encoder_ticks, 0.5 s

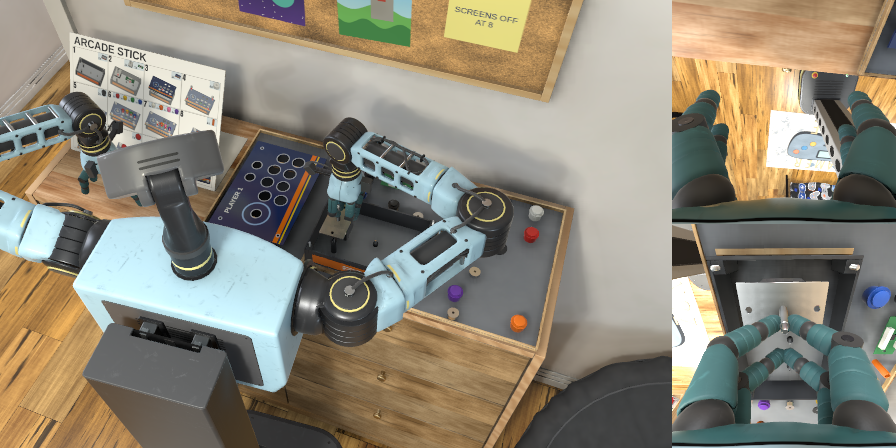R joints 92 46 -93 114 91 -88 74, 421 -139 128, 0 0 -100, 100 -9 0, 2, tips 19 -9 130, 19 9 131, -19 5 130, -19 -5 130. L joints 20 111 -22 133 -76 77 -57, 331 356 160, 0 0 -100, 0 -100 0, 112, tips 19 66 131, 19 -66 131, -19 -66 131, -19 66 131. Torso joints 815. Base. Camera -392 -354 1227, 57 17 -81, 26 -96 -1
3099,2566,986,3351,3078,1048,2889,2,19,-9,130,19,9,131,-19,5,130,-19,-5,130,2278,3307,1800,3556,1187,2922,1404,112,19,66,131,19,-66,131,-19,-66,131,-19,66,131,815,0,0,2048

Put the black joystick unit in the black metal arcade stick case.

3093,2587,985,3376,3056,1068,2895,0,19,13,118,19,-24,108,-19,-23,109,-19,23,110,2279,3308,1799,3556,1187,2921,1404,112,19,66,131,19,-66,131,-19,-66,131,-19,66,131,815,0,0,2048
